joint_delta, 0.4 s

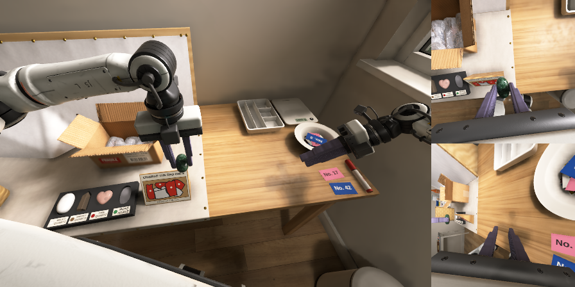R joints 76 41 -87 57 -50 82 -6, 535 -194 93, -17 69 -70, 17 -68 -71, 30. L joints 87 48 -79 122 -88 98 99, 374 179 165, 1 -1 -100, 42 -91 1, 34. Torso joints 304. Base. Head 15 48. Camera 146 20 530, 65 17 -74, 26 -97 0

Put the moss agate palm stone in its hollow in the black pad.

R500500500501499500501500 L470748532605520492358495 B500500500
